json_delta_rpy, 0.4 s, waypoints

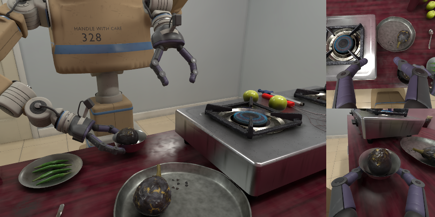R 486 -66 32, 38 83 -40, 92 -40 4, 70, tips 0 -46 146, 0 41 147. L 543 82 214, 57 -1 -82, 0 -100 1, 62, tips 0 39 146, 0 -39 146. Camera 1053 -197 344, -85 39 -34, 42 91 -1

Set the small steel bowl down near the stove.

{"right": {"position": {"x": -1.1, "y": -0.1, "z": -7.6}, "grip": 0.44, "thumb": {"thumb_x": 0.0, "thumb_y": 18.7, "thumb_z": -2.0}, "index": {"index_x": 0.0, "index_y": -26.1, "index_z": -5.0}}, "left": {"position": {"x": -0.2, "y": 0.0, "z": 0.1}, "thumb": {"thumb_x": 0.0, "thumb_y": 0.4, "thumb_z": -0.1}, "index": {"index_x": 0.0, "index_y": -0.6, "index_z": -0.1}}}
